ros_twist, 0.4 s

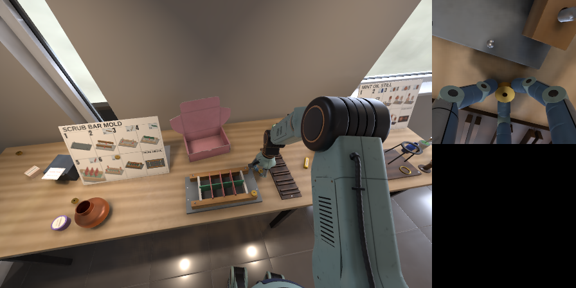R 507 47 16, 0 0 -100, 100 10 0, 22, tips 0 -18 147, 17 10 147, -16 9 148. Base. Head 8 50. Camera 49 221 746, 64 9 -77, 14 -99 0

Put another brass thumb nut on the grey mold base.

twist: {linear: {x: 0.000, y: 0.000, z: 0.005}, angular: {x: 0.00, y: 0.00, z: 0.00}}
gripper: {position: 0.005}
thumb: {thumb_x: 0.000, thumb_y: 0.016, thumb_z: -0.011}
index: {index_x: -0.026, index_y: -0.017, index_z: -0.016}
middle: {middle_x: 0.026, middle_y: -0.017, middle_z: -0.016}
cmd_vel: {linear: {x: 0.000, y: 0.000}, angular: {z: 0.000}}
head: {pan: 0.00, tilt: 0.00}
